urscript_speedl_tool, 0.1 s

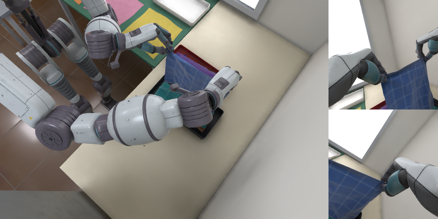R 220 733 355, 34 91 24, 66 -41 64, 0, tips 19 52 151, 29 66 153, 6 67 153. L 16 731 512, 72 70 0, -62 63 -47, 0, tips 20 -49 154, 28 -65 155, 6 -61 154. Base. Camera 1047, 0 94 34, 100 0 0

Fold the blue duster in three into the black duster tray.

speedl(in_tool([0.009, 0.025, -0.007, 0.00, 0.00, 0.00]), a=5) # right
rq_move(255) # right
set_thumb([0.000, 0.000, 0.000]) # right
set_index([0.000, 0.000, 0.000]) # right
set_middle([0.000, 0.000, 0.000]) # right
speedl(in_tool([-0.006, -0.029, 0.005, 0.00, 0.00, 0.00]), a=5) # left
rq_move(255) # left
set_thumb([0.000, 0.000, 0.000]) # left
set_index([0.000, 0.000, 0.000]) # left
set_middle([0.000, 0.000, 0.000]) # left
set_base([0.000, 0.000, 0.00])
